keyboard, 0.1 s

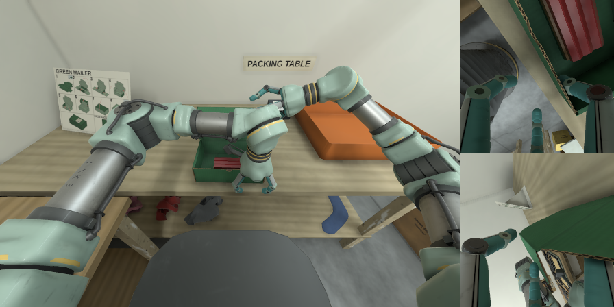R 84 240 476, -88 41 22, 9 60 -80, 73, tips 0 -45 147, 36 22 146, -43 18 146. L 70 407 304, 0 99 14, 3 -14 99, 73, tips 0 45 147, 38 -22 147, -38 -22 147. Base. Head 0 42. Camera 457, 0 67 74, 100 0 0

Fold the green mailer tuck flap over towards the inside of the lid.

R> d5 r10 k3 e1 j1 index 1 -1 0 L> x1
